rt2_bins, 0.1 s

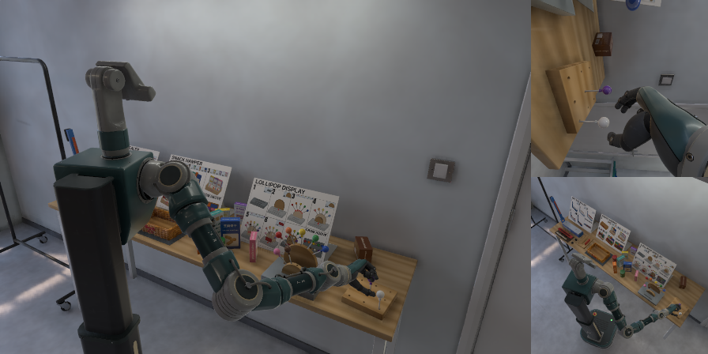R 235 -744 124, 7 -80 -59, 96 -10 25, 48, tips 15 16 124, 24 79 125, 6 79 126, -10 40 66, -21 39 60. Base. Camera -787 -573 884, 92 17 -36, 18 -98 1

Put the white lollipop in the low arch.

0 128 127 127 128 128 128 127 128 128 128 128 128 128 128 128 128 128 128 128 128 128 128 128 128 128
